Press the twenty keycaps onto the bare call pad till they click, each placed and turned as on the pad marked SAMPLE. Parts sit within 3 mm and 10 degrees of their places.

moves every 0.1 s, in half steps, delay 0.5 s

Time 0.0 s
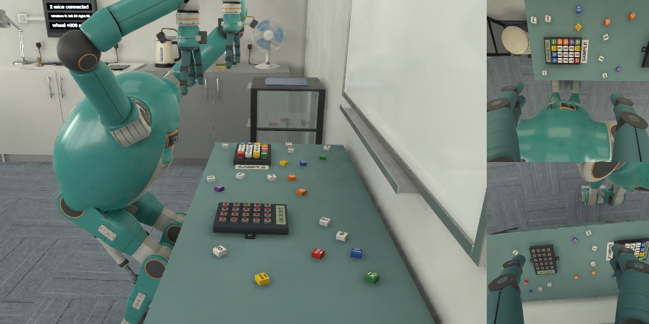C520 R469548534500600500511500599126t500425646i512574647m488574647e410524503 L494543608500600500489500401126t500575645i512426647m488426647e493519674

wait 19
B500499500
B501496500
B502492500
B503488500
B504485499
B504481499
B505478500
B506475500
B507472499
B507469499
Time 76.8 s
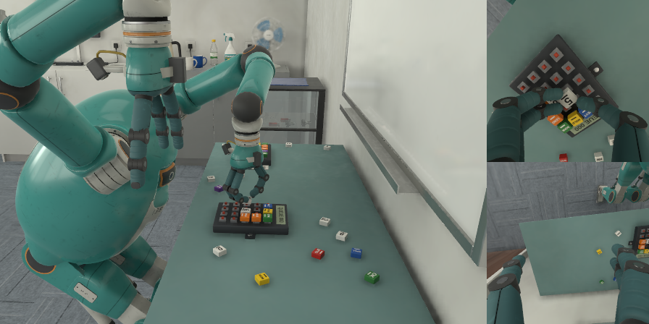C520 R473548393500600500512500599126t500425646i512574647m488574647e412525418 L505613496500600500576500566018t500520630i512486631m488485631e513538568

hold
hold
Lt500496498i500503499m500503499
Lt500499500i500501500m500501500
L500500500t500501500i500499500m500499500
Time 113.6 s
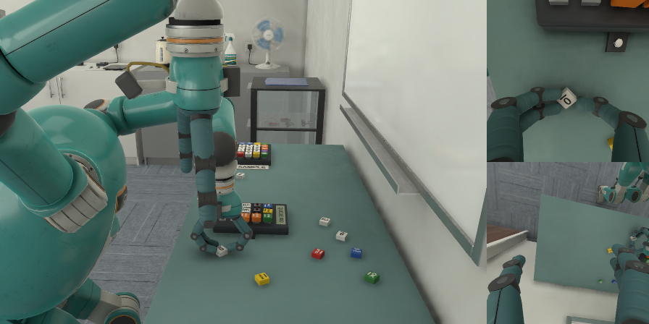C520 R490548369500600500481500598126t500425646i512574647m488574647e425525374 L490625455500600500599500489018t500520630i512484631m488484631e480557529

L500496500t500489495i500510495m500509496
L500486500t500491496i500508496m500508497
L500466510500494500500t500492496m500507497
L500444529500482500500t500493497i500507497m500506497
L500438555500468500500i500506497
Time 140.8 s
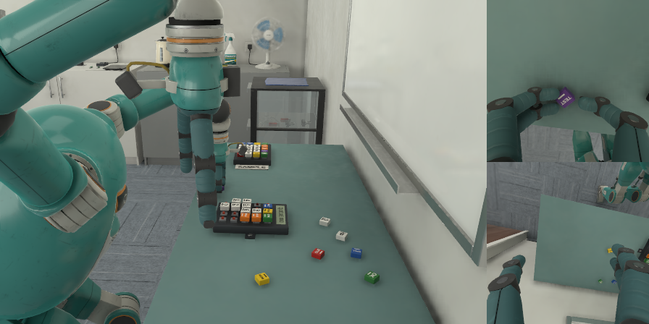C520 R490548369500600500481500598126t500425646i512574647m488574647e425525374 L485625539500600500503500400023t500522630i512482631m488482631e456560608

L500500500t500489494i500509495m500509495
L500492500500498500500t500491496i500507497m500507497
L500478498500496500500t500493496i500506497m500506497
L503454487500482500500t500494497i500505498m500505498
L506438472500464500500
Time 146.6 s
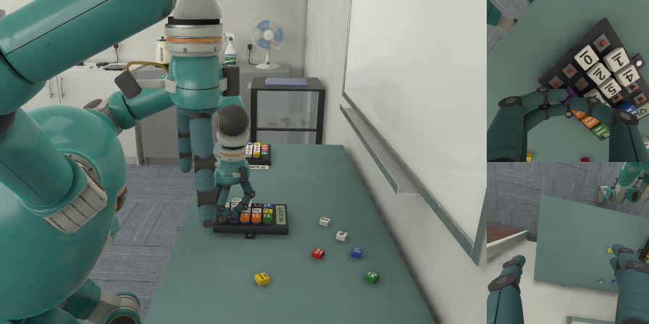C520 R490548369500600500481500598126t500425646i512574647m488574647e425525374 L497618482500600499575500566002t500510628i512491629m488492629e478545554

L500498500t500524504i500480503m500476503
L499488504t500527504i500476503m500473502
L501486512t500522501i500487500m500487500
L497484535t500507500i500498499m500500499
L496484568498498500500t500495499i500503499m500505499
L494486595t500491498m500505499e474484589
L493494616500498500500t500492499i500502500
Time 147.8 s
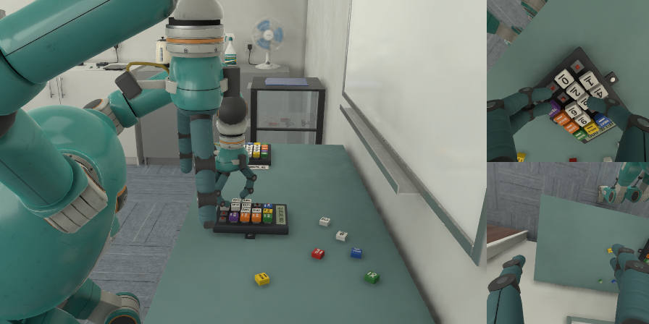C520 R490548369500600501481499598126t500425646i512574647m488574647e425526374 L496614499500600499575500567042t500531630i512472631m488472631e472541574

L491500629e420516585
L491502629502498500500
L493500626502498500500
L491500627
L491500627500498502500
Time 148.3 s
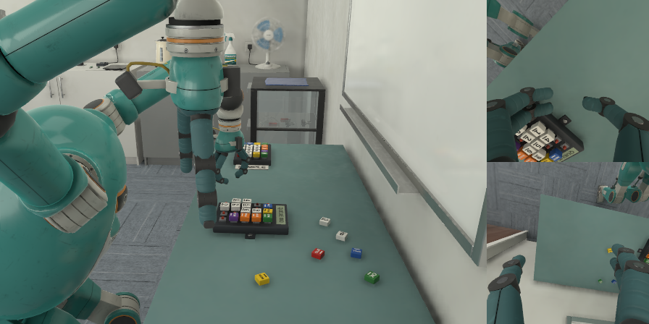C520 R490548369500600501481499598126t500425646i512574647m488574647e425526374 L494614531500600500574500568038t500528630i512472631m488473630e459543597

L491502629
L493500628502498500500
L493500628502498500500
L491500627
L491500627500498500500
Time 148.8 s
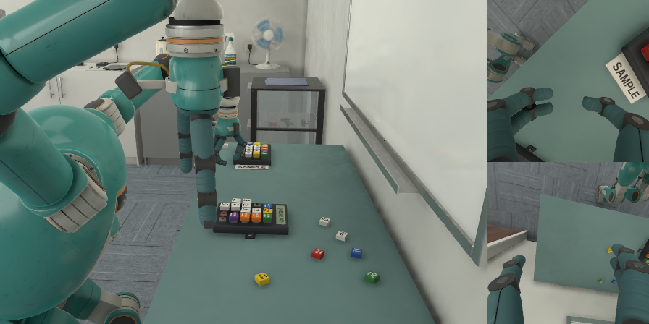C520 R490548369500600501481499598126t500425646i512574647m488574647e425525374 L492614566501600499573500569038t500528630i512473631m488473630e436549617

L491500627
L492502624502498500500
L494504622
L494514606502498500500
L494532577e504500499
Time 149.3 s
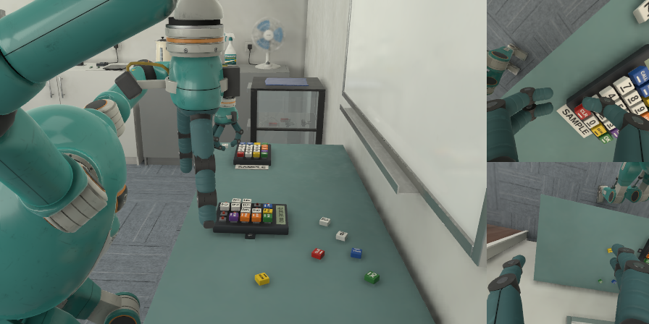C520 R490548369500600501481499598126t500425646i512574647m488574647e425525374 L489614605500600499572501570038t500528630i512473631m488473630e416556626

L498536546
L500526518
L499518504
hold
L500502500
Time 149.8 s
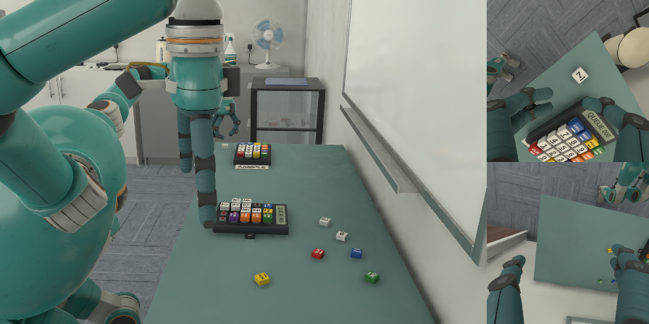C520 R490548369500600500481499598126t500425646i512574647m488574647e425525374 L487616637500600499570501571038t500528630i512473631m488473630e413557627

hold
hold
hold
L504508499t500496500i500505500m500505500
L506516499
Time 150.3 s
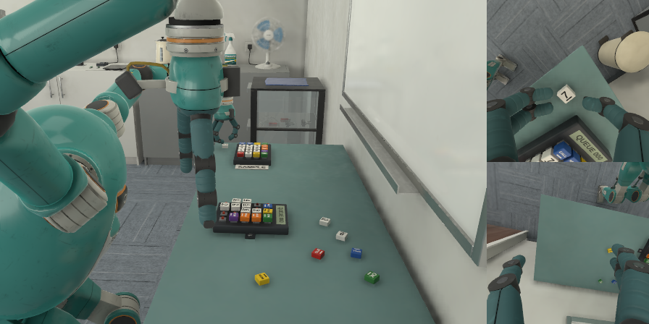C520 R490548369500600500481500598126t500425646i512574647m488574647e425525374 L487622641500600500570500571038t500528630i512473631m488473630e413558627

L504518499t500496500i500505500
L500514502t500497500i500505500m500505501
Li500505500
L500502500t500497500i500505500m500505500
Lt500497500i500505500m500506500
Lt500496500i500505500m500506500
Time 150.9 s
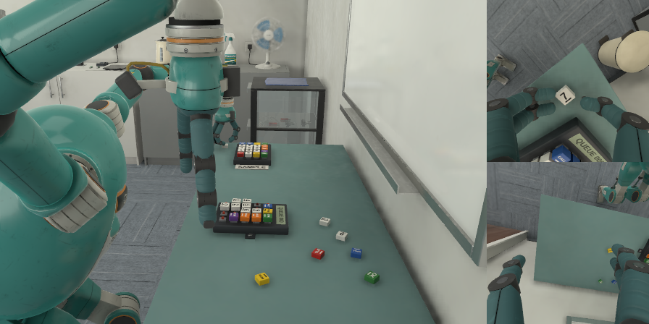C520 R490548369500600500481500598126t500425646i512574647m488574647e425525374 L488624641500600500570500571030t500525630i512477631m488477630e414558627

Lt500496500i500505500m500505500
Lt500501499i500501499m500501499
Lt500496496i500504497m500504497
Lt500491494i500508495m500508495
L500500500t500489494i500509495m500509495
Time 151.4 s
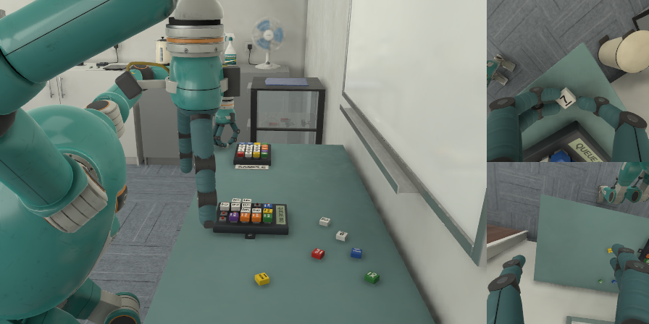C520 R490548369500600500481500598126t500425646i512574647m488574647e425525374 L488625641500600500570500571020t500521630i512483631m488483631e414558627

L500492500t500491496i500507496m500508496
L501478496500504500500t500493497i500506497m500507497
L504454479500516500500m500506497
L507438458500530500500t500494497i500505498m500505497
L513444428500552500500t500495498i500504498m500505498
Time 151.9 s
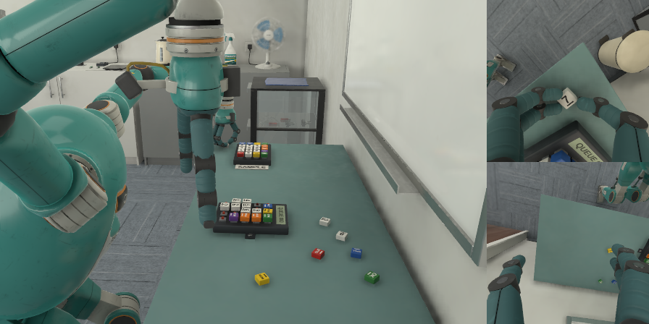C520 R490548369500600500481500598126t500425646i512574647m488574647e425525374 L488625641500600500570500571018t500520629i512485630m488485631e414558627

L517462400500570502500m500504498
L522482383500578502500
L522494376500580500500t500496498e533488491
L522500374498582500500e540484487
L522500374498582500500i500503499e551484483
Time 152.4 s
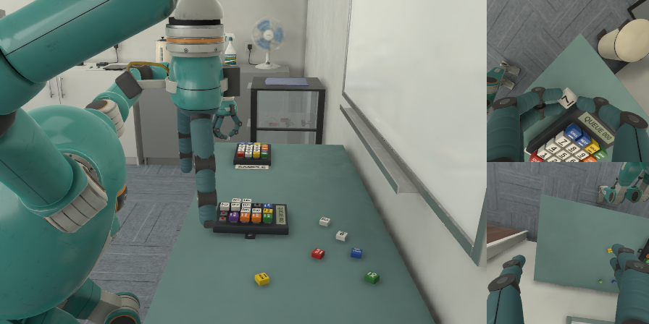C520 R490548369500600500481500598126t500425646i512574647m488574647e425525374 L489615634501600500581499558018t500520629i512485630m488485631e414557626

L522500374500580500500e557486479
L524500376500580500500e564486474
L524500374498582500500e570484466
L522500376498580500500
L522498376498580500500
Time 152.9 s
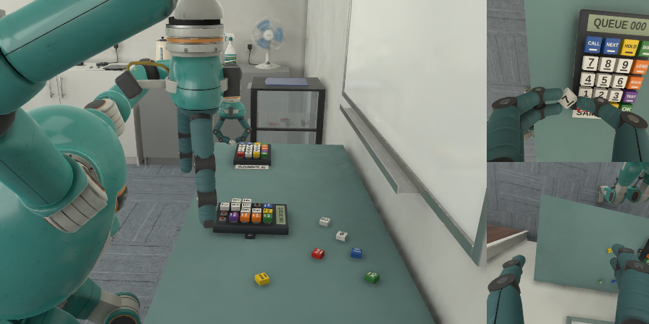C520 R490548369500600500481500598126t500425646i512574647m488574647e425525374 L494611602500600500599500487018t500520629i512485630m488485631e421554624

L522500374500582500500
L522500374500582500500e582490433
L522500376500580500500e576492428
L522500374498580500500e573498423
L522500374498582500500e571502413
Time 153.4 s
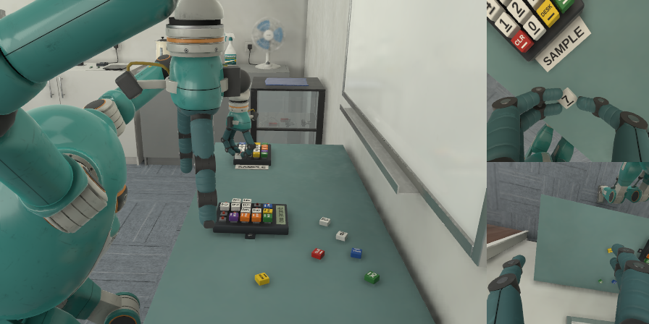C520 R490548369500600500481500598126t500425646i512574647m488574647e425525374 L500611567500600500562500421018t500520629i512485631m488485631e440550616

L524498374498582500500e566506408
L522500376500580498500e559508403
L519506391500574498500
L515510409500566500500
L510510441498544500500
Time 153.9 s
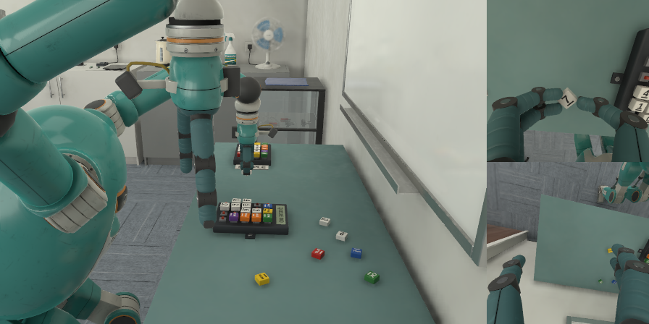C520 R490548369500600500481500598126t500425646i512574647m488574647e425525374 L506611533500600500489500401018t500520629i512485631m488485631e462548597

L505508468498524498500
hold
L502502498
L500502500500500500500
hold
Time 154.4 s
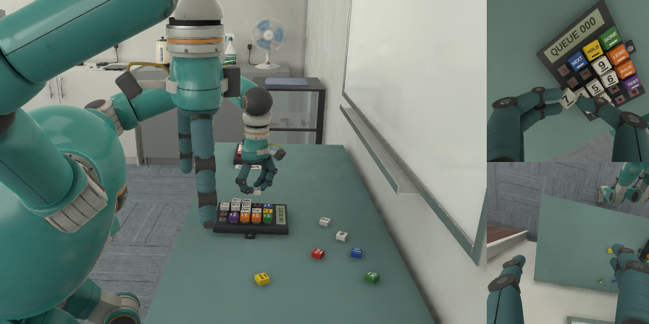C520 R490548369500600500481500598126t500425646i512574647m488574647e425525374 L511613503499600501429500430018t500520629i512485631m488485631e477551572

hold
hold
L500512502
L501522504500498500500
L501522504
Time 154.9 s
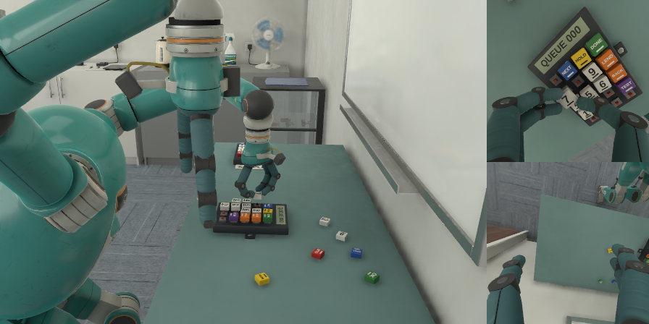C520 R490548369500600500481500598126t500425646i512574647m488574647e425525374 L511613501500600500424500435018t500520629i512485631m488485631e478552568

L500514502
L500508500
hold
hold
Lt500498499i500502499m500502499
Lt500500501i500501500m500501500
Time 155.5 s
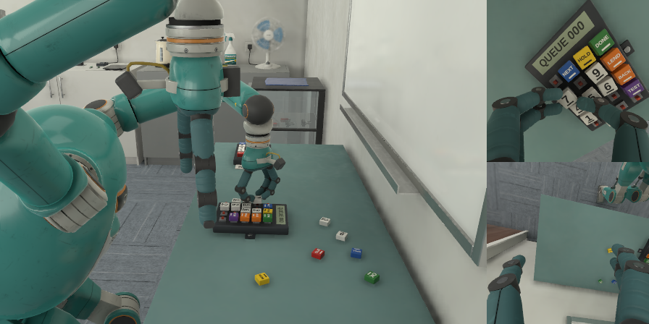C520 R490548369500600500481500598126t500425646i512574647m488574647e425525374 L512617502500600500425500434018t500520629i512485631m488485631e479554569

L500498500t500502500i500498500m500498500
L500492502
L502492502
Lt500498500i500498500m500498500
hold
hold
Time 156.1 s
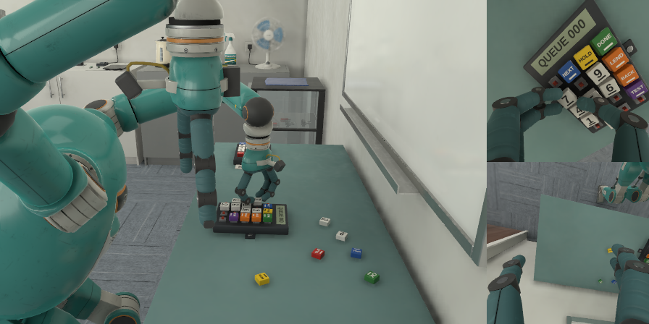C520 R490548369500600500481500598126t500425646i512574647m488574647e425525374 L511618502500600500425500434018t500520629i512485631m488485631e479555569

Lt500494500i500505500m500505500
hold
Lt500495500i500505500m500505500
Lt500496500i500504500m500504500
Lt500499500i500501500m500501500
Lt500499499i500503499m500503499
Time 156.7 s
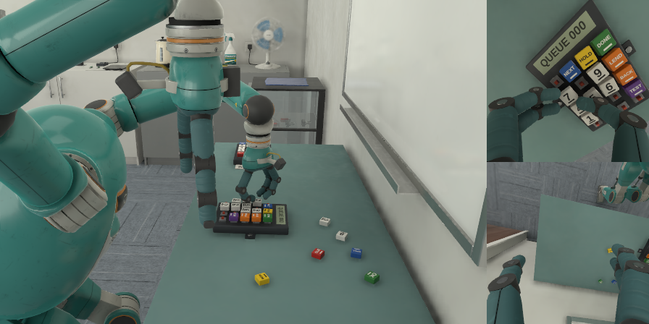C520 R490548369500600500481500598126t500425646i512574647m488574647e425525374 L512617502500600500425500434020t500520630i512482631m488482631e479554569

Lt500499500i500501500m500501500
Lt500498499i500502499m500502499
L500504500t500499500i500500501m500499500
L500510500i500499500m500499500
L500518500i500499500
L500522500
L500526500t500500501m500500501
Lt500500501i500500501m500500501
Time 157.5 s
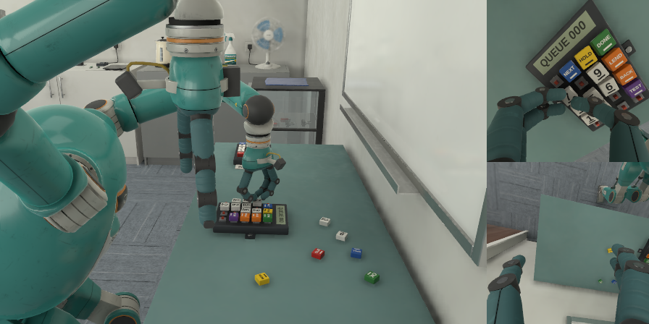C520 R490548369500600500481500598126t500425646i512574647m488574647e425525374 L512617502500600500425500434005t500512629i512490630m488490631e479554569

L500522502t500498500i500502500m500501500
Lt500496499i500503499m500503499
Li500504499
R502500502t500508500i500492500m500492500 L500512500t500499501i500501501m500501501
R503500503500498500500t500512500i500488500m500488500 L498494500t500508504i500493503m500493503
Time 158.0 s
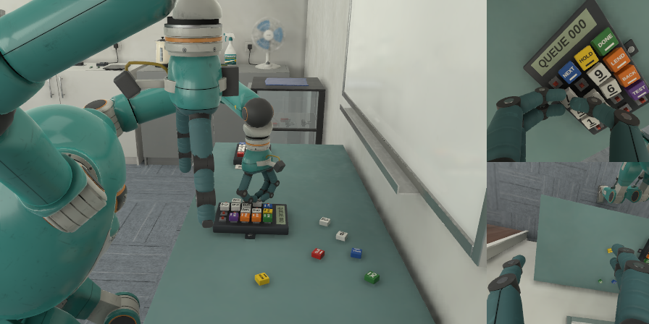C520 R490548369500600500481500598126t500425646i512574647m488574647e425525374 L512618502501600499425500434005t500511627i512490629m488489629e479555569

R505500511500494500500t500511500i500489500m500489500 L498482500t500517505i500486503m500485503
R507502523500488498500t500508499i500490499m500490499 L500476502t500519503i500482502m500483502e496484499
R511506532500484498500t500507500i500489500m500489500 L496460511e491476506
R514510538500482500500t500506500i500489500m500489500 L489432527e480462523
R515516540500480502500t500506500i500488500m500488500 L481410553e467454546
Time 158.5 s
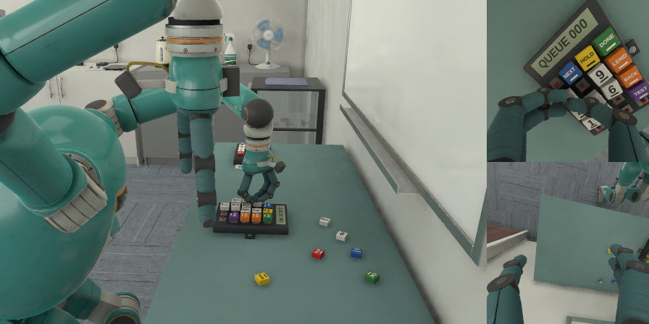C520 R490548369500600500481500598117t500432646i512566647m488566647e425525374 L512618502500600500425500434002t500510627i512491628m488490628e479555569

R515522542500480500500t500507499i500489496m500489496 L471402582e453452567
R515528542500480500500t500508500i500489492m500489492 L463416604
R515536542500480500500t500508500i500487485m500487485 L459444613
R515546542500480500500t500509497i500488488m500488488 L460472617
R515554542500480500500t500509493i500491492m500491492 L460490617
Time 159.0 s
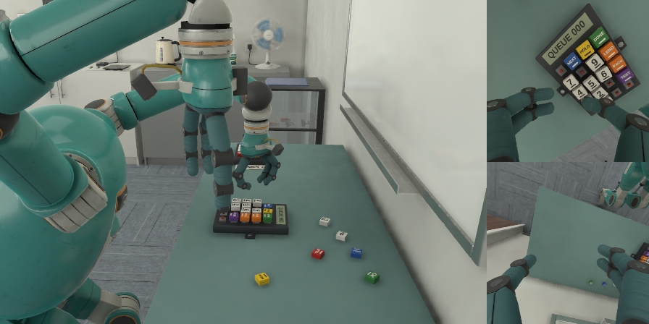C520 R493550378500600500466500594088t500444646i512549647m488549647e427526374 L510603508500600500425500434038t500528630i512473631m488473631e474547575

R517562541500480500500t500509490i500497497m500497497 L460500617e423512586
R517570541502480500500t500512487i500497499m500497499 L460502615e417510577
R515576542502480500500t500511490 L460500609
R515580542500482498500t500506498 L465500596
R517582541500482498500t500502504i500493498m500493498 L475502571
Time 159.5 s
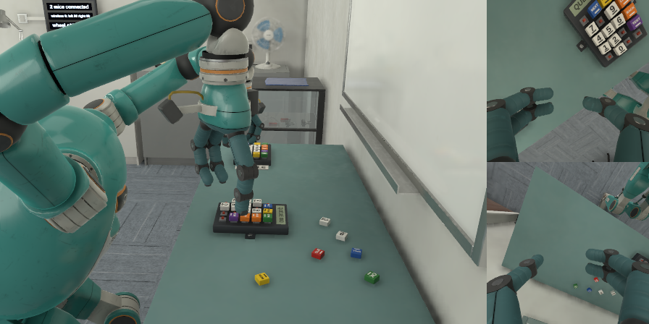C520 R497560388500600500451500587058t500456644i512531632m488531632e429528373 L500590535501600500425500434038t500529630i512473631m488473631e461543595

R517584541500480500500t500496502i500499500m500499500 L487502542
R517584541500480500500t500500497i500501500m500501500 L496500517
R515582542502480500500t500501496i500503501m500503501 L499500504
R515578542502480500500e550546485
R515572542500480500500t500503499i500500501m500500501e558562483 L500500500
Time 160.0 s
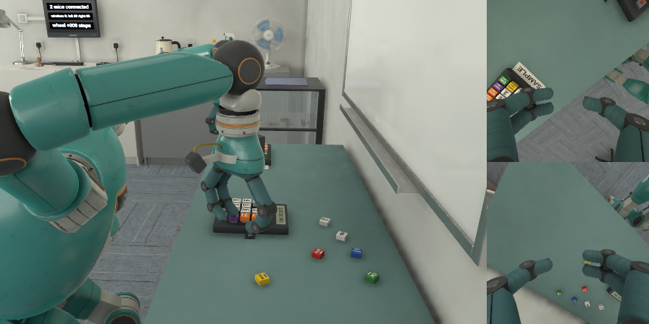C520 R502582401500600500434501575039t500470633i512526630m488526630e435534368 L490590566501600500425500434038t500529630i512473631m488473631e437548617

R517566541500480500500t500501500i500501500m500501500e569592479
R514556538500482500500t500501500e575632476
R514548536502484500500e572628493
R517540539500482498500e563602509
R515534542498482498500
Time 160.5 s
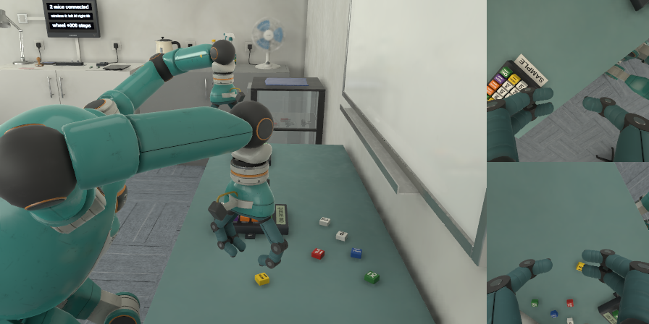C520 R505602411500600500422500563039t500470630i512527631m488527631e445541366 L489590568500600500425500434038t500529630i512473631m488473631e435548618

R515528542500482500500
R514522538500482500500e538530523
R510514528500484500500e527510519
R506508519500490500500e514504509
Re507506505
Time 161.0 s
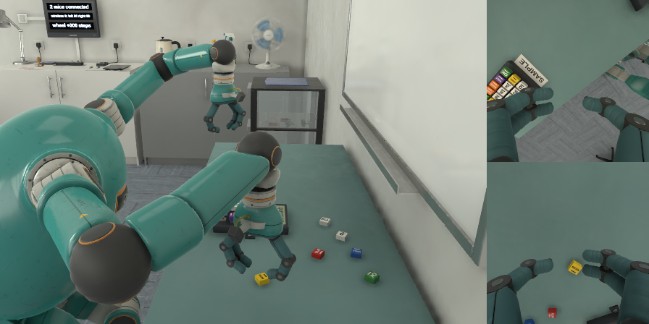C520 R510617423500600500412500547039t500472630i512527631m488527631e467575364 L489590568500600500425500434038t500529630i512473631m488473631e435548618

R500502502500498500500
hold
hold
hold
hold
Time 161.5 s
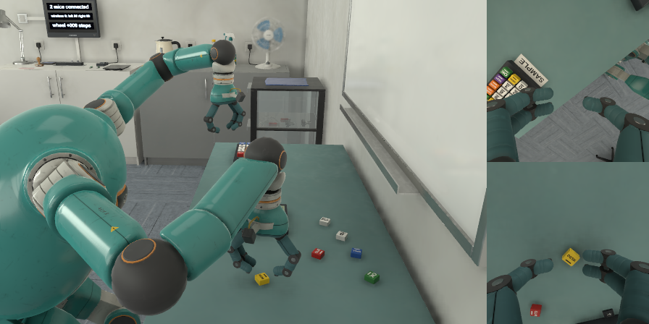C520 R512620429500600500407500536039t500472630i512527631m488527631e473579368 L489590568500600500425500434038t500529630i512473631m488473631e435548618

hold
R501514506t500505500i500495500m500495500
R502526510
R501524506i500495500m500495500
R502516502t500502500i500495500m500495500
Rt500502500i500495500m500495500
R500502500t500502500i500495500m500495500
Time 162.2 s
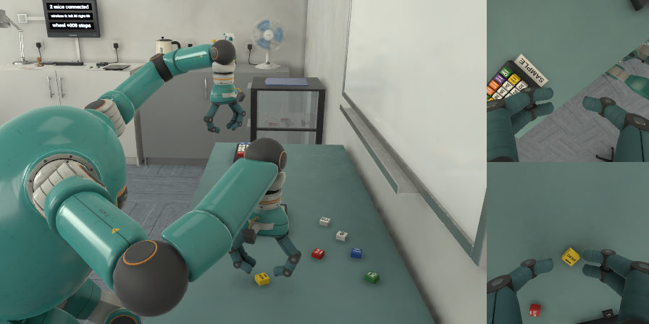C520 R512621430500600500407500536038t500472630i512527631m488527631e473580368 L489590568500600500425500434038t500529630i512473631m488473631e435549618

Rt500503500i500495500m500495500
Rt500504500i500495500m500495500
Rt500504500i500495500m500495500
R500500500500498500500t500500499i500499500m500499500
Rt500504497i500496498m500496498
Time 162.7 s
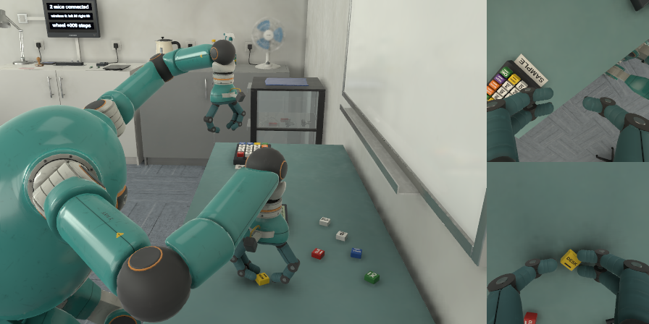C520 R513625431500600500407500536024t500478630i512519631m488519631e474582369 L489590568500600500425500434038t500529630i512473631m488473631e435549618

Rt500509494i500493495m500493495
R500500500t500511494i500491495m500491495
R500492500t500509496i500493496m500493496
R498478502500496500500t500507497i500494497m500494497
R495454513500482500500t500506497i500495497e510472508
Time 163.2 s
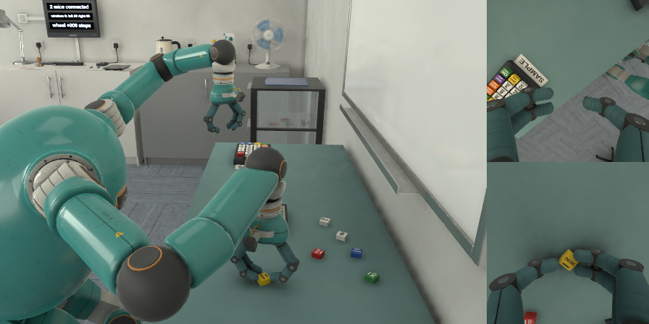C520 R513625431500600500406500535018t500480629i512515631m488515631e474582369 L489590568500600500425500434038t500529630i512473631m488473631e435549618

R491436526500464500500t500505497m500495497e518456515
R483442545500440500500i500496498e528460525
R477464562500420502500t500504498m500496498e538472535
R475482573500410500500e542480542 Le500504502
R474494577500408500500e545488548 Le498496500
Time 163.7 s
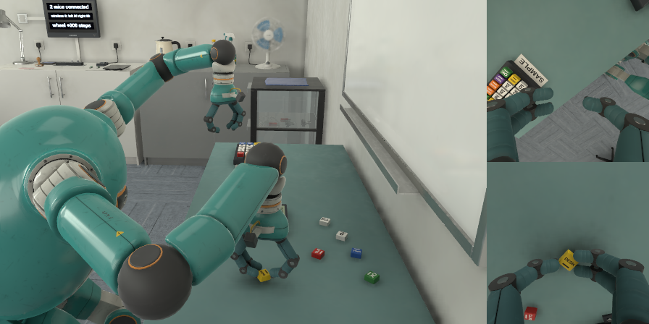C520 R512620432500600500404500529018t500480629i512515631m488515631e475580370 L489590568500600500425500434038t500529630i512473631m488473631e435548618

R472500578500406500500i500497498e546492553
R471502576500406500500e543486556
R471500576500406500500t500503498e542488561
R472498578500406502500m500497498e541488567
R474500577500408502500e540494569
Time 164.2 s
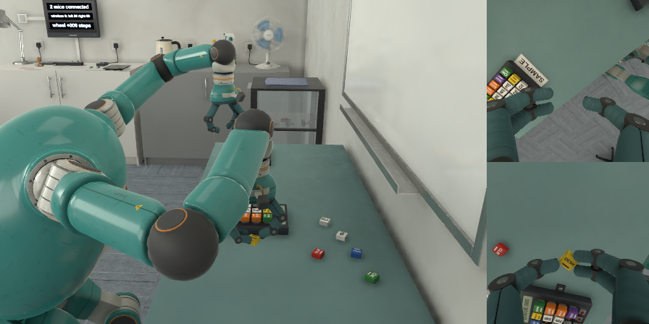C520 R506611449500600500409500458018t500480629i512515631m488515631e485572380 L489590568500600500425500434038t500529630i512473631m488473631e435548618

R474500577500408500500e536492572
R471502576500406500500e531486575
R471500576500406500500e527488576
R474504569500414500500
R479510556500424500500e516504556
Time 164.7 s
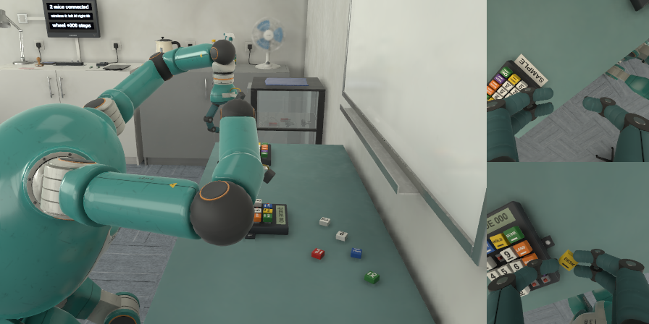C520 R499611468500600500467500405018t500480629i512515630m488515630e495570393 L489590568500600500425500434038t500529630i512473631m488473631e435548617

R487510536502448500500e507496531
R494508520502472500500e501490516
hold
R500502502500498500500
hold
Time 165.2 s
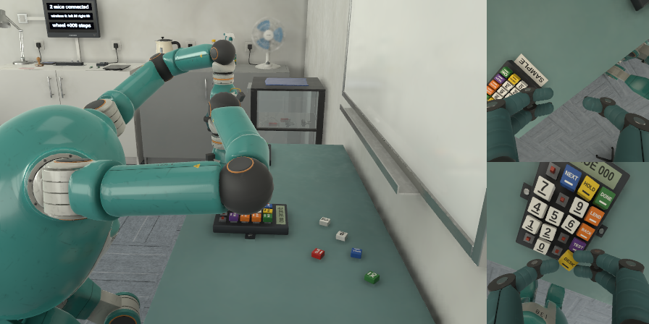C520 R491612489500600499555499416018t500480629i512515630m488515630e504568417 L489590568500600500425500434038t500529630i512473631m488473631e435548617

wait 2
R497512497500502500500
R497522495500504500500
R499520496
R500514500
hold
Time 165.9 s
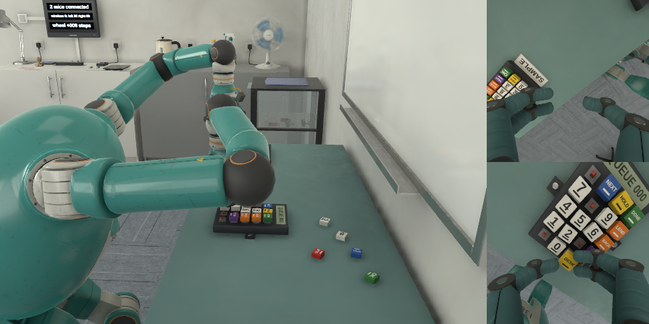C520 R491614491500600500565500424018t500480629i512515630m488515630e504567419 L489590568500600500425500434038t500529630i512473631m488473631e435548617

hold
R500500500
hold
hold
Rt500502499i500499499m500498499
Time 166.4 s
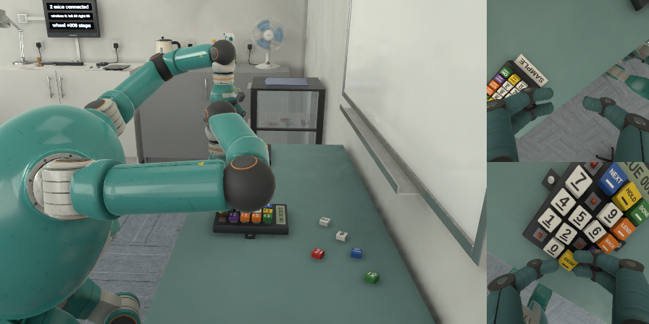C520 R490618491500600500564500423018t500480629i512515630m488515630e504569418 L489590568500600500425500434038t500529630i512473631m488473631e435548618

Rt500500501i500499500m500499500
R500498500t500499500i500501500m500501500
R502494498
R502492498
R502496498t500501500i500502500m500502500
Rt500502500
R500500500
hold
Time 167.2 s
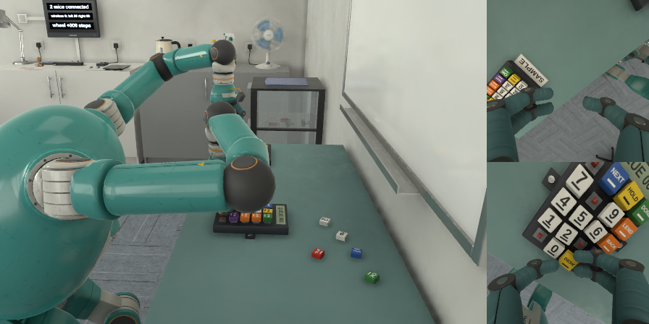C520 R490618491500600500564500423019t500479629i512515630m488515630e504569418 L489590568500600500425500434038t500529630i512473631m488473631e435548618

Rt500505500i500495500m500495500
Rt500505500
Rt500505500m500495500
Rt500503500i500497500m500496500
Rt500500501i500500501m500500501
Rt500501499i500498499m500498499
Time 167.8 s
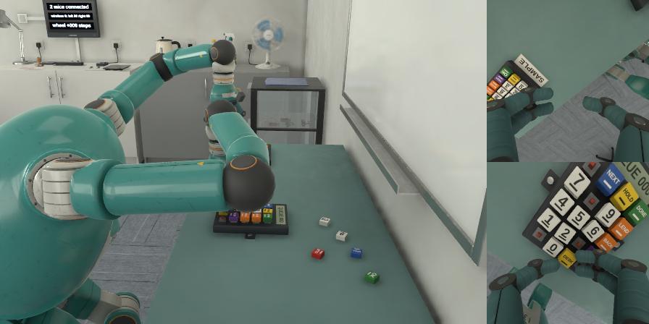C520 R490617490500600500564500423019t500481629i512517630m488517630e504569418 L489590568500600500425500434038t500529630i512473631m488473631e435548618

Rt500502500i500499500m500499500
Rt500502499i500498499m500497499
R500504500t500501500i500499500m500500501
R500510500t500502499i500498499m500498499
R500518500t500500501i500500501m500501501
R500522500t500500501
R500524498
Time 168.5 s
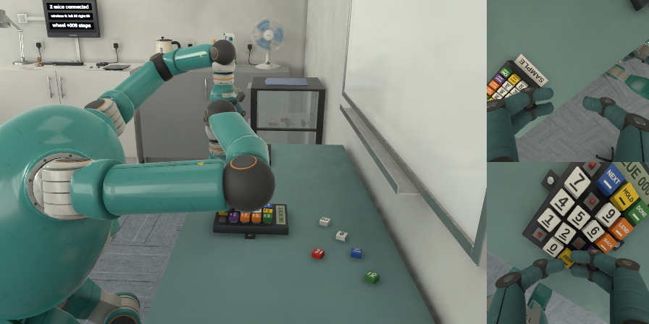C520 R490617490500600500564500423006t500488629i512511630m488510630e504569418 L489590568500600500425500434038t500529630i512473631m488473631e435548618

hold
R500522498t500498502m500502502
Rt500500501i500500501m500500501
Rt500502500i500498500m500498500
R500514498t500500501i500500501m500500501
